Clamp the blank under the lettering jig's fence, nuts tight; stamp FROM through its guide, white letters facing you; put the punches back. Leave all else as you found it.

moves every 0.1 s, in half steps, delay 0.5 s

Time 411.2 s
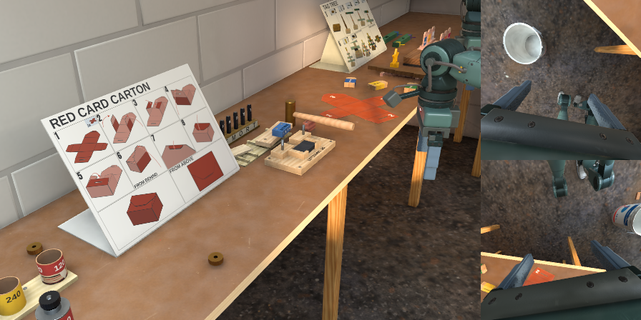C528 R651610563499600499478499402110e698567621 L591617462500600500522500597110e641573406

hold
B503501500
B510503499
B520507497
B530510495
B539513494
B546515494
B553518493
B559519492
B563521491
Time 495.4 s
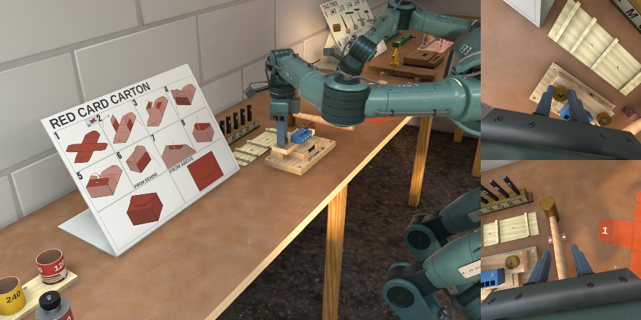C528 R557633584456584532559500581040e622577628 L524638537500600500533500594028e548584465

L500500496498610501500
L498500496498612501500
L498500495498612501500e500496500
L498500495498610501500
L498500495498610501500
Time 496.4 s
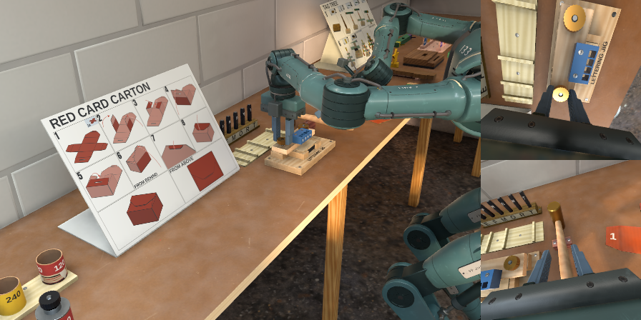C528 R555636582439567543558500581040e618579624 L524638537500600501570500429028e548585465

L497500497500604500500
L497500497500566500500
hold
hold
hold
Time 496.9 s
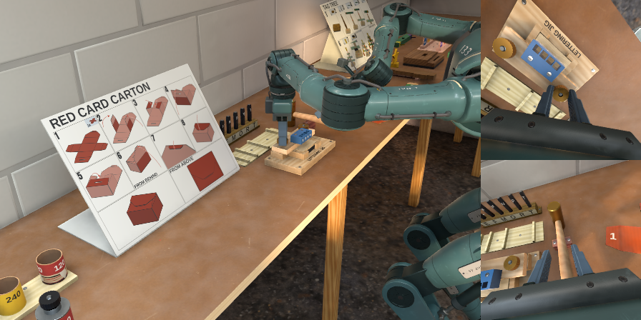C528 R555636582439567543558500581040e618579624 L525638536500600500477501403028e548586465

R498520501 L497500499501490502510e499492503
R499540503 L497496499501478502506
R499548503501500497500 L497488499500468500500
R499542503 L497478499500456500500
R500524500 L496476500501428502500
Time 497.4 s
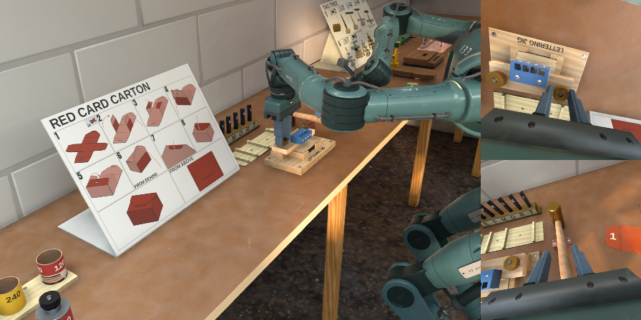C528 R555636582439567543558500581040e619579624 L525638536501600500441501419028e548586465

L499490498498402501500
R500502500500502500500 L499500498500390500500e500494500
L500500500500388500500
L500500500500388500500
L500502500500386500500e500498500
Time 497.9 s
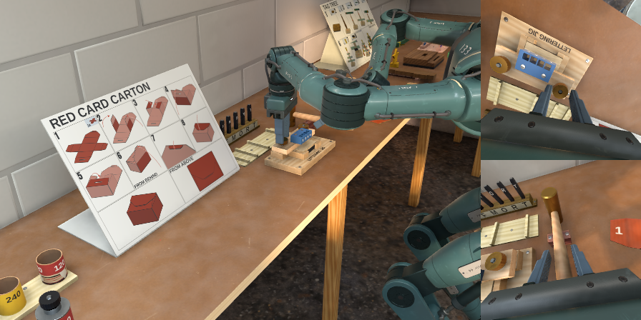C528 R555645583440567544558499581040e617583623 L524635536500600501465501406034e548585465

L500502500500386500500
L500500500500388500500
L500500500500386500500e500494504
L500500500500386500500
L500498500500386500500
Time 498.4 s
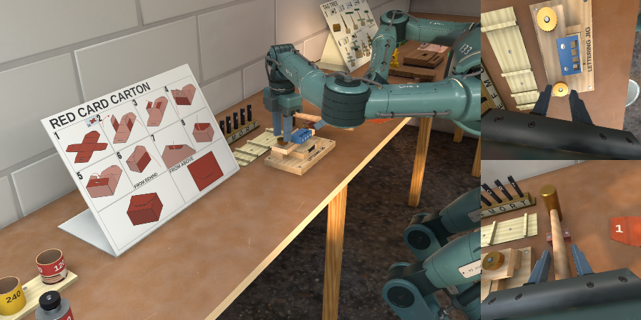C528 R555646583441567544559499581040e617584623 L524635536500600501560500420034e548584465

L500498500500388500500
L500502500500388500500e500494500
L501502502500386500500
L501500502500386500500
L500500500500388500500e501496497
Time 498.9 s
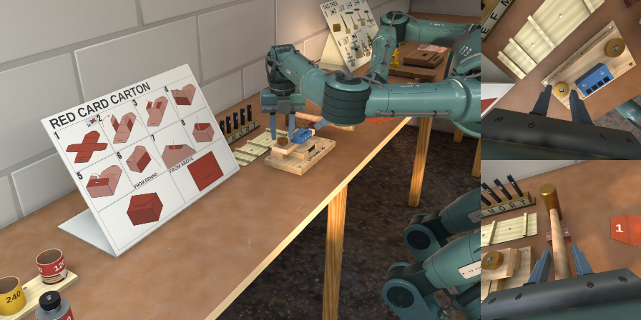C528 R555646583441567544559499581040e617585623 L524635536500600500599500511034e549583465

L500500500502388499500
L500500500502386499500
L500500500500388500500e501496497
L500500500500388500500
L500500500500386500500
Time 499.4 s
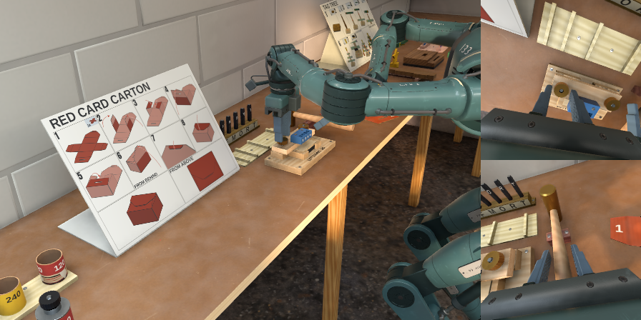C528 R555646583441567544559499581040e617584623 L524635536500600500542500591034e549583465

L499500498500386500500e501492502
L498500501500388500500
L501500502500392500500
L500512500500416500500
L500522500500446500500
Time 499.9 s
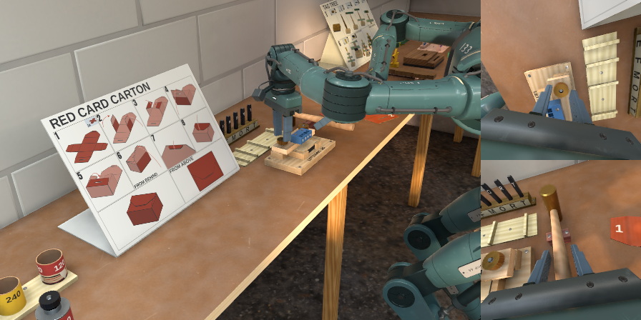C528 R555646583441567544559499581040e617584623 L524635536500600501444500583034e549582465

L500518500500472500500
hold
L500500500
hold
R500500500501500502460 L500500500500508500491
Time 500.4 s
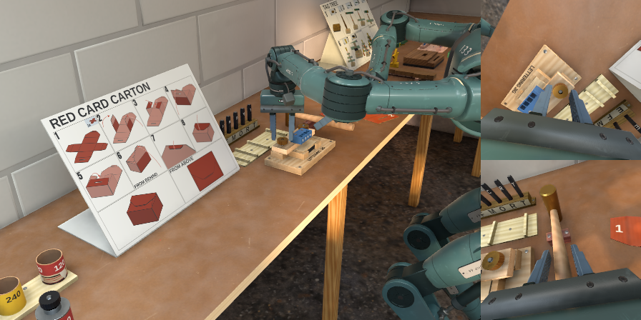C528 R555646583441567544559499581040e617584623 L524637536500600500400500509034e549581465

L500500500500546500500
L500500500500586500500e500498500
L499500498500608500500
L500500500500612500500
L500500500500612500496e500502500
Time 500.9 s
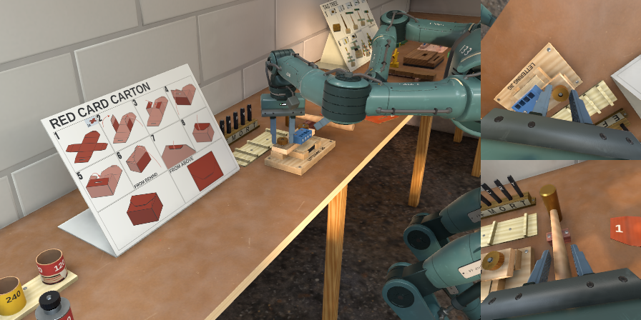C528 R555646583441567544559499581040e617584623 L524638536500600500400500502034e549582465

L500500500500612500500
L499500498500612500500
L499500498500612500500e500498500
L501500497500612500500
L501500497500610500500
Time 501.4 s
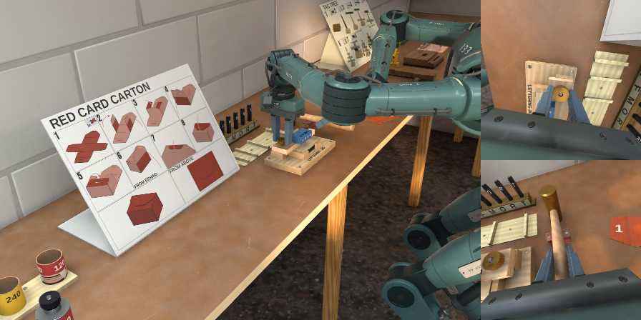C528 R555646583440567544559499581023e617584623 L524638536500600500433500574029e549583465

L501500497500610500500
L501500497500610500500
L500500496500612500500e499498503
L500500496500612500500
L500500496498612501500
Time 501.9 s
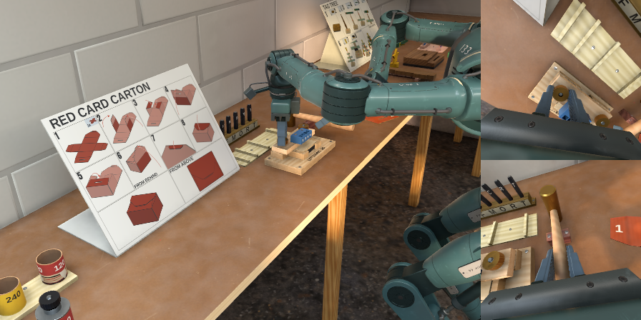C528 R555646583440567544559500581023e617584623 L524638537500600501528500596028e549583465

L498500496498612501500
L498500496498612501500e500500500
L498500496498612501500
L498500496498610501500
L498500496498610501500e501498497
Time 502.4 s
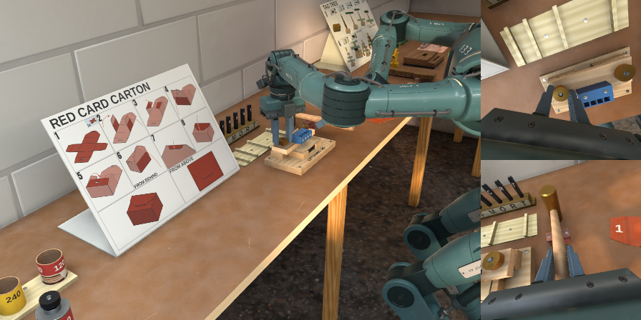C528 R555646583440567544559500581023e617584623 L524638537500600501596500527028e548584465

L498500496500612500500
L497500497500612500500
L497500497499610503500
L497500497501610502500e500498500
L497502497500612500500
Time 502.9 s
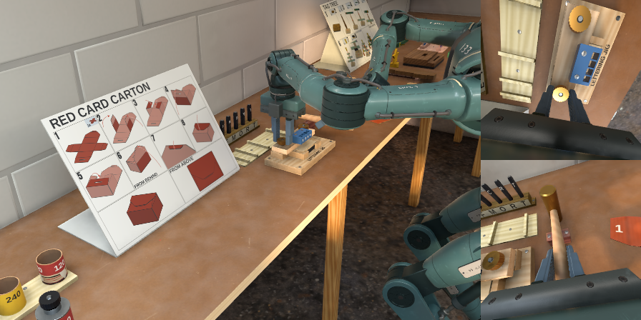C528 R555646583440567544559499581023e617584623 L524638537500600501574500433028e548585465

L497502497500604500500
L497500497500566500500
hold
L497500499500504500500
hold
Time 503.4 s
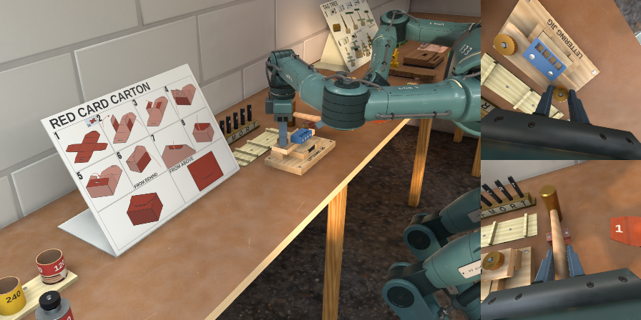C528 R555646583440567544559500581023e617584623 L525638536500600500482500402028e548585465

hold
R498484501 L497500499501488502510
R498466501 L497498499501478502506
R498450501502498504500e506466504 L497486499500468500500e500488500
R501444502505496507500 L500476500500458500500e501480502
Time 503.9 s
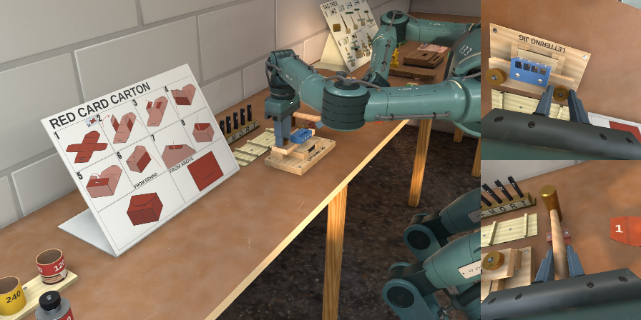C528 R555646583440567544559499581023e617584623 L524638536500600500445500417028e548586465

R510430502505490507500 L500480500500430500500
R515420504504482505500 L502494499500404500500
R518410505502478505500 L502498499500392500500
R521414504502476505500 L502500499500388500500e500496500
R521424504502474505500 L500500500500388500500
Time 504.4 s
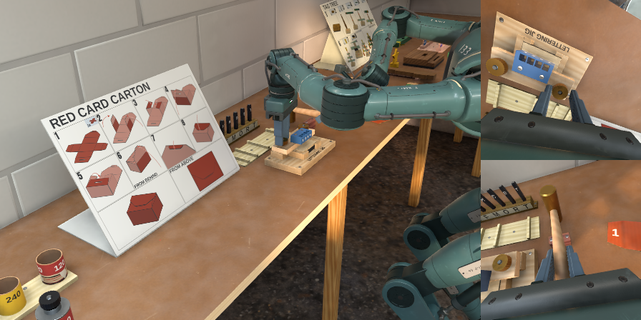C528 R555640583441569542558499581023e618581624 L524637536500600500460500408034e548585464

R524436500504472505500 L500500500500388500500
R525450498504472505500 L500500500500388500500
R524456496502472505500 L500500500500388500500e501494497
R524460496501472506500 L502500499500388500500
R524460496501472506500 L502498499500388500500
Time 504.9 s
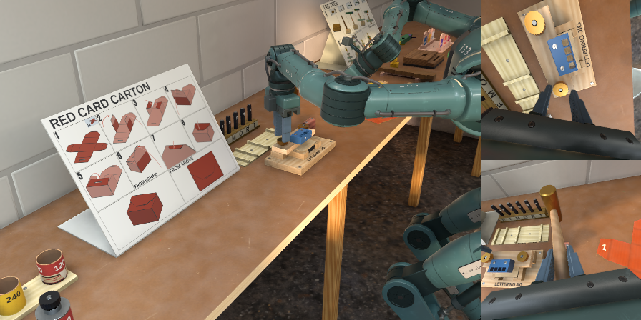C528 R560620584434569531542500591023e628570632 L524635536500600500546500411034e549583465

R524464496502476505500 L502500499500388500500e501496497
R520468496502480504500 L500500500500388500500
R512480497500488504500 L500498500500388500500
L500500500500388500500e501494502
L500500500500388500500
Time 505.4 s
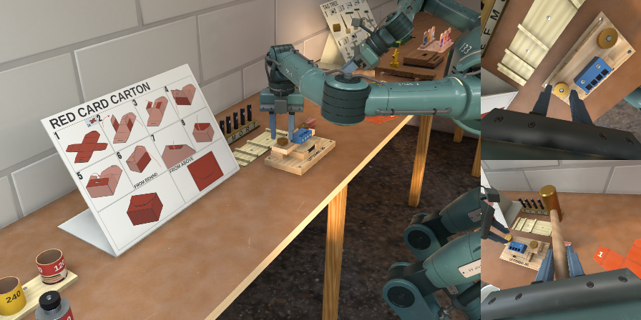C528 R566609583428568512516500599023e641565641 L524635536500600501600500493034e549583465

L502498499500388500500
R500492500501500508500 L502498499500388500500
L502500499500388500500e500494500
L500500500500388500500
R500494500501500506500 L500500500500388500500
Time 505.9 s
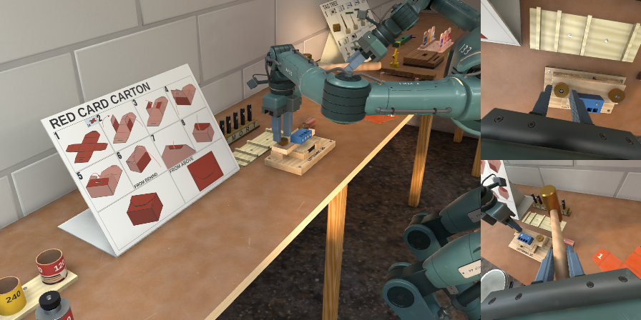C528 R570605582427569503503499600023e649564645 L524635536500600500559500581034e549582465

R500494500 L500502500500388500500e501494502
L500500500500388500500
R502492499499500507500 L502498499500388500500
L502500499500392500500
L500512500501416502500
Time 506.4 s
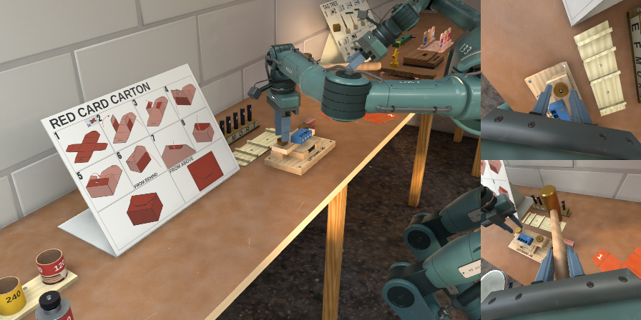C528 R570605582427568503503499600023e649564645 L524635536500600500461500592034e549581465

L500522500501446502500e499504498
L501518497500474500500
R500494500 L502508499
hold
L500498500500500500500
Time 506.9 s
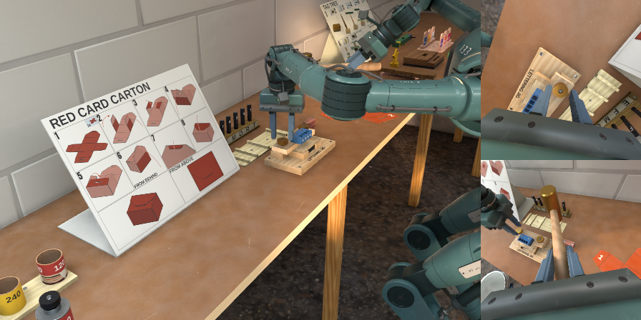C528 R570605582426567503503500600023e649565645 L524636536500600500402500519034e549580465

hold
hold
hold
R500492500 L502498499
hold
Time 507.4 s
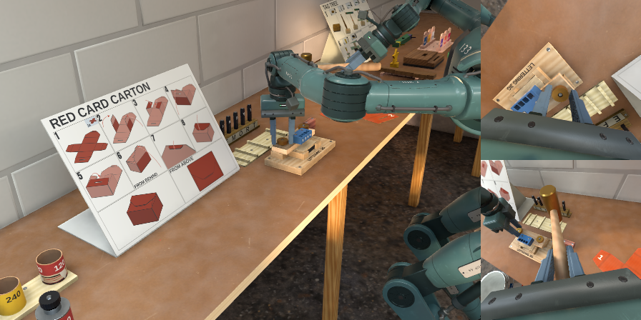C528 R570605582426567503503500600023e649564645 L524639536500600500400500501034e549581465

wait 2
L500500500500546500491
L500500500500592500500
L500500500500612500500e501500497
L499500498500610500500
L499500498500612500500
L499500498500614500495
L499500498500612500500e501498497
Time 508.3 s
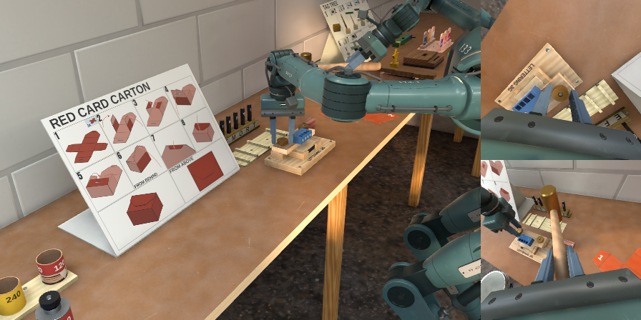C528 R569605582426567503503500600023e649564645 L524638536500600500401500513034e549581465

L501500497500612500500
L501500497500612500500
L501500497500612500500
L501500497500614500500e500500500
L500500496500614500500
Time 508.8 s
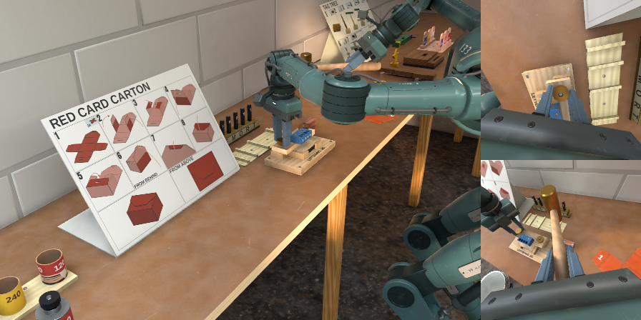C528 R569605582426567503503500600023e649564645 L524638536500600500459500591029e549583465

L500500496500612500500
L500500496500612500500
L500500496500612500500e500498500
Re502492499 L500500496500612500500
L498500496500612500500
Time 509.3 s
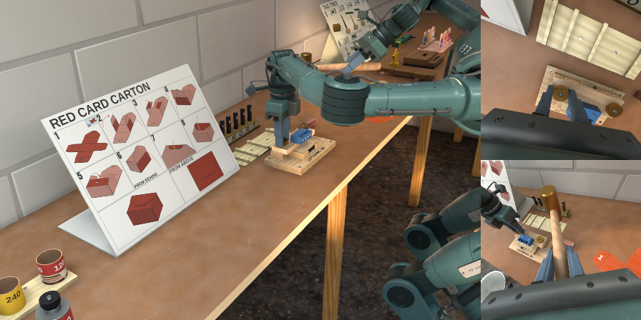C528 R569605582426567503503500600023e649564645 L524638537500600500557500582029e548583465

L498500495500612500500
L498500495500610500500
L498500495498612501500
L498500495498612501500
L498500495498612501500
